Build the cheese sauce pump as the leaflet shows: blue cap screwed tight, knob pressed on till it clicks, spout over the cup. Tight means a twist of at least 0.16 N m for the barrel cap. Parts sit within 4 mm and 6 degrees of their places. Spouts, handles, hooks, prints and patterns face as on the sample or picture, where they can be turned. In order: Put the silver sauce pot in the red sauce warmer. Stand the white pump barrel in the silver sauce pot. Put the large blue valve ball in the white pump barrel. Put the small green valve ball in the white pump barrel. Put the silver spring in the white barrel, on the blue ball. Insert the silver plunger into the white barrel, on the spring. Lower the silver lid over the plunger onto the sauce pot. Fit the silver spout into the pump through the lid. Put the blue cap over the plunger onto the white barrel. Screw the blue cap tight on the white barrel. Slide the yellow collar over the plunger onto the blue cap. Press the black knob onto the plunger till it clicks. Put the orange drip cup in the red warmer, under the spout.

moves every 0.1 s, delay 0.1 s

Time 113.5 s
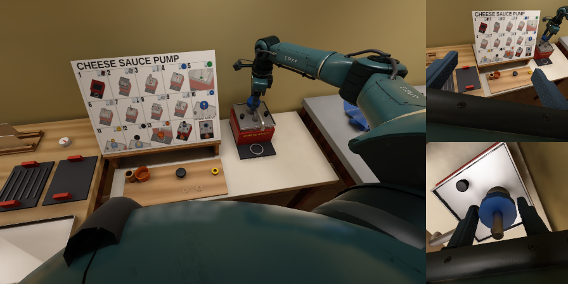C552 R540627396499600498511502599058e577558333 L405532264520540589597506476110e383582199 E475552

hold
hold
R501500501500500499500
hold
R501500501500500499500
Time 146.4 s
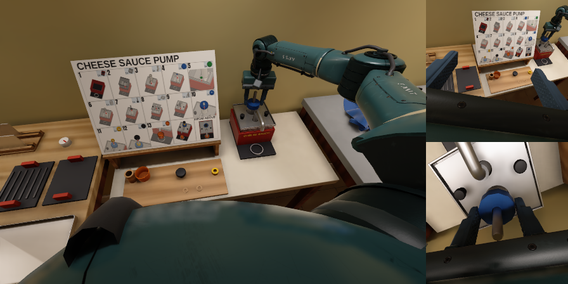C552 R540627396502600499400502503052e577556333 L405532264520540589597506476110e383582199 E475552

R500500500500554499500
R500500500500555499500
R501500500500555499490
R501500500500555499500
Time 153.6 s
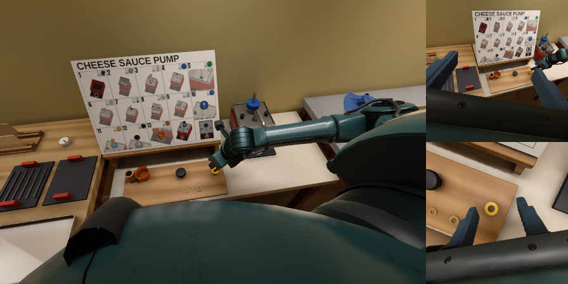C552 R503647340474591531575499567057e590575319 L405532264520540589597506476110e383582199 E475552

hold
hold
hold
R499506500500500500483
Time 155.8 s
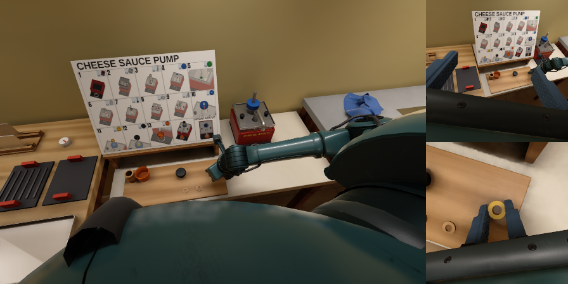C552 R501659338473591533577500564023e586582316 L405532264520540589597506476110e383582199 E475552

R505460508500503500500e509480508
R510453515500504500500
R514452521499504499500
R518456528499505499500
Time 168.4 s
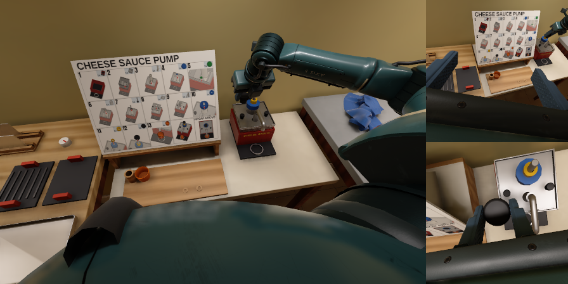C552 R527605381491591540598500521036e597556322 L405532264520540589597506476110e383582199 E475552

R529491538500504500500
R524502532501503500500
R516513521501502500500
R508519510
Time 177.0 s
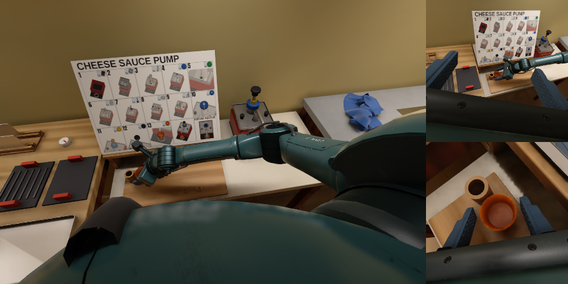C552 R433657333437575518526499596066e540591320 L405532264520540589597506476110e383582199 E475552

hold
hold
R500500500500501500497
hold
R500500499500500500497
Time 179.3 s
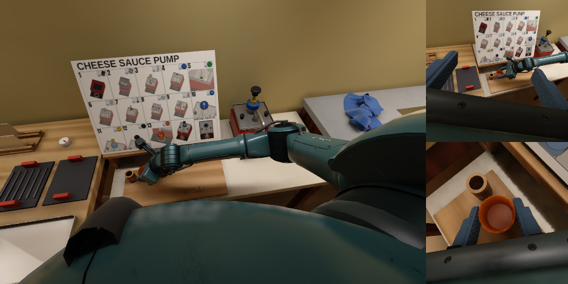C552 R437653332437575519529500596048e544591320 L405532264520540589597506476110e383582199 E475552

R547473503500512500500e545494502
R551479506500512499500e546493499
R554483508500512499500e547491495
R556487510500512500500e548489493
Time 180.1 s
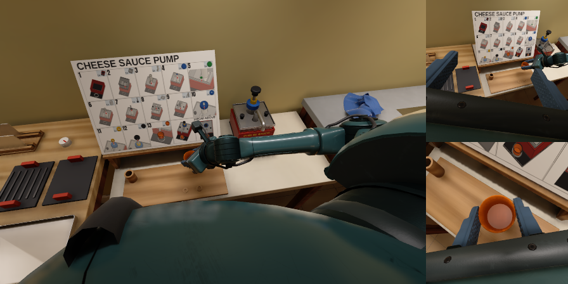C552 R482637338448576540561500580048e583583317 L405532264520540589597506476110e383582199 E475552

R557498516500511499500e542498465
R557500516500512499500e538495465
R556501516500512500500e534488469
R555503516500512500500e531485471
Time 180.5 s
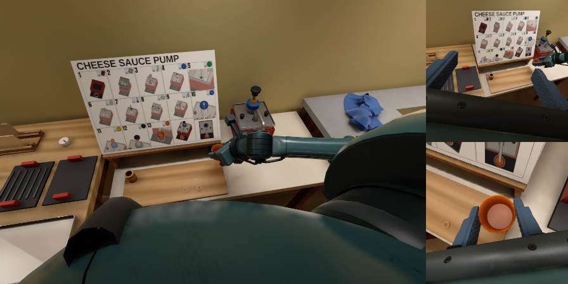C552 R506636345455576547573500568048e600581305 L405532264520540589597506476110e383582199 E475552

R555505516501512500500e527485473
R555509516501512500500e522489472
R554514516500512500500e517495470
R549521515500512500500e509508467
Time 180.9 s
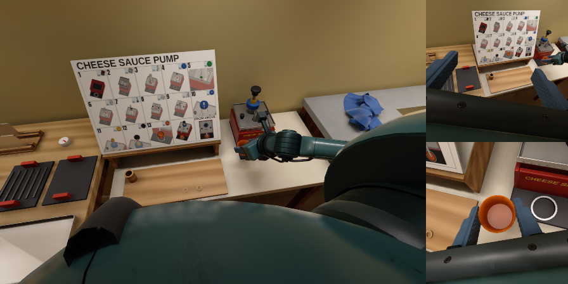C552 R525638351463576554582500557048e612574293 L405532264520540589597506476110e383582199 E475552

R543530512500512500500e499524462
R532532508500510499500e490534462
R518528504500507499500e483536466
R506519501500504500500e483529476
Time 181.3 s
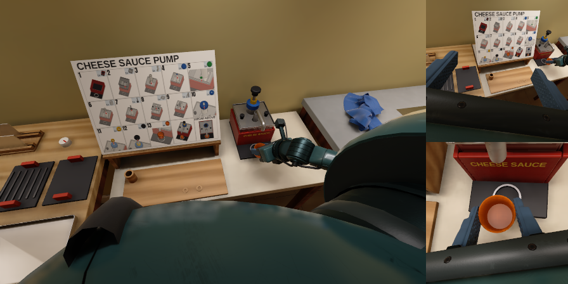C552 R544650356472576559591500542048e613582278 L405532264520540589597506476110e383582199 E475552

R501510499500502500500
hold
hold
hold
hold
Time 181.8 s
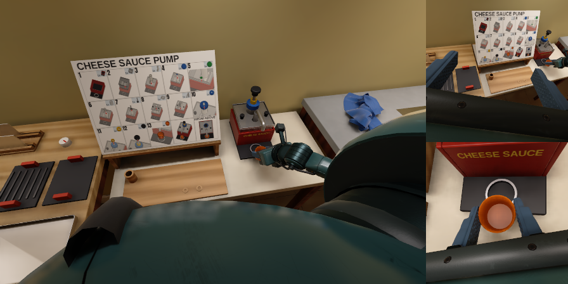C552 R545654356474576560592500540048e609589272 L405532264520540589597506476110e383582199 E475552

hold
R499499500
hold
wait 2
R499500506
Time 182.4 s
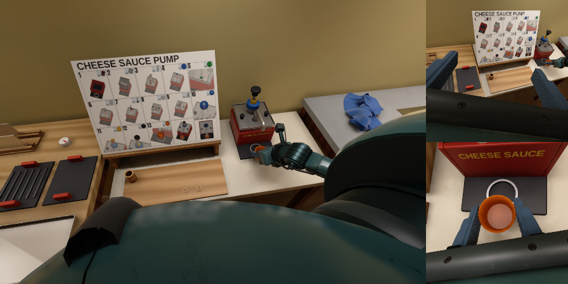C552 R544653356474576560592500540048e609589272 L405532264520540589597506476110e383582199 E475552

R498500512
R497500517500500499500
R497500518
R497500516
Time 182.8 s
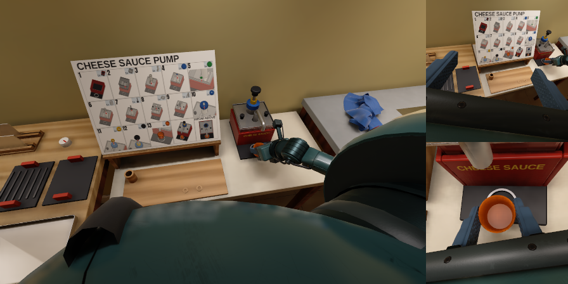C552 R543653361475576560592499540048e607590275 L405532264520540589597506476110e383582199 E475552

R498500513
R499500507
hold
hold
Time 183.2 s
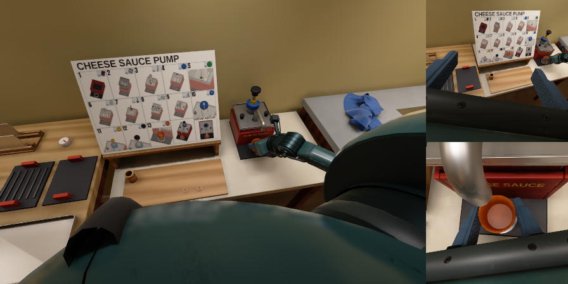C552 R543654366475576560592499540048e605591279 L405532264520540589597506476110e383582199 E475552

hold
hold
R501500500
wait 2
R500501500
hold
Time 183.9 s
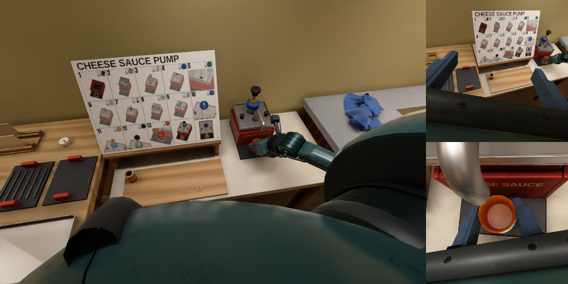C552 R543654366475576560592499540048e605591279 L405532264520540589597506476110e383582199 E475552

hold
R500501500
R500503500
R500505500
R500505500
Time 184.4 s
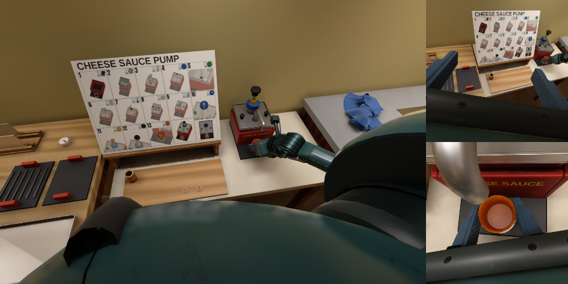C552 R543654366475576560592499540048e605592279 L405532264520540589597506476110e383582199 E475552

R500505500
R500505500
R500504500
R500500500
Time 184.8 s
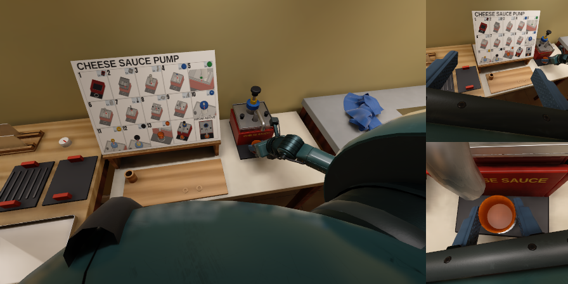C552 R543656366475576560592499540048e604593279 L405532264520540589597506476110e383582199 E475552

hold
hold
hold
hold
hold
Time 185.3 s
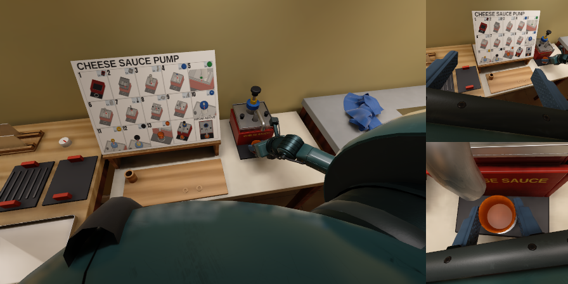C552 R543656366475576560592499540048e604593279 L405532264520540589597506476110e383582199 E475552

R501499500500501499512
R501498499
R501494496500500500500
R502489493
R505481488499500500500
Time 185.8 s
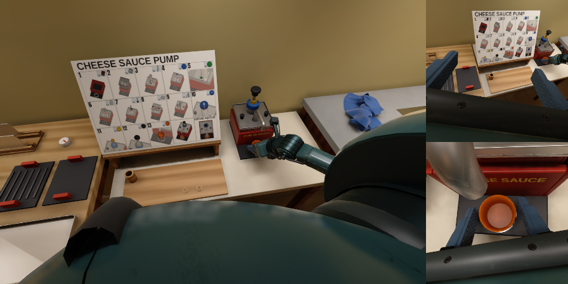C552 R543655365476576560592499539060e605592278 L405532264520540589597506476110e383582199 E475552

R506474482498500499500
R506468476496500499500
R506464472494500498500
R504464472493500498500e522466501
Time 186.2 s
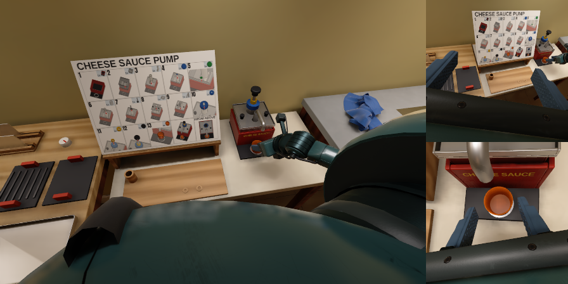C552 R546645358476578557592499539060e611585276 L405532264520540589597506476110e383582199 E475552

R502468473494499498500
R501475478495499498500
R501483485496500499500
R501491493
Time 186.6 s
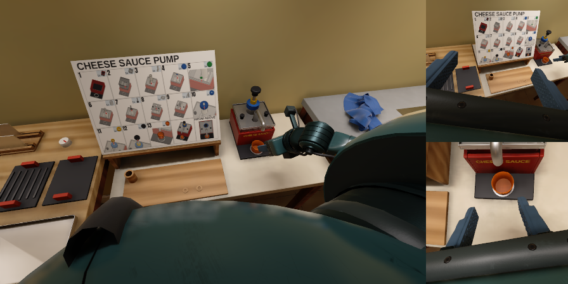C552 R547632347478584550592500540060e619573275 L405532264520540589597506476110e383583199 E475552

hold
hold
hold
hold
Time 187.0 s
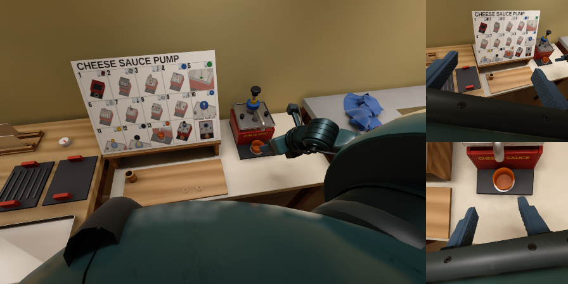C552 R547629345479585549592500539060e619571275 L405532264520540589597506476110e383582199 E475552

hold
hold
hold
hold
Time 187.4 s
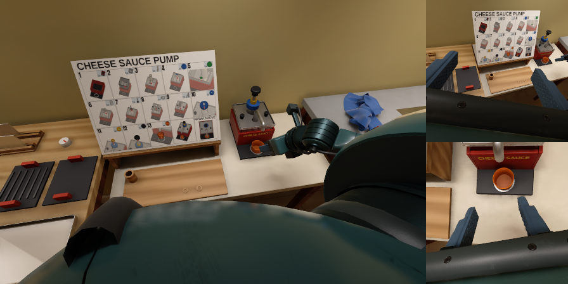C552 R547630345479585549592500539060e619571275 L405532264520540589597506476110e383583199 E475552

hold
hold
hold
hold
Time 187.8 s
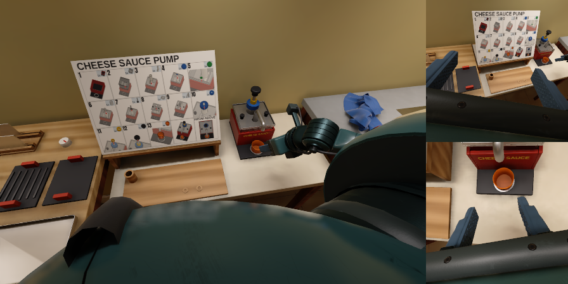C552 R547630345479585549592500539060e619571275 L405532264520540589597506476110e383583199 E475552

done
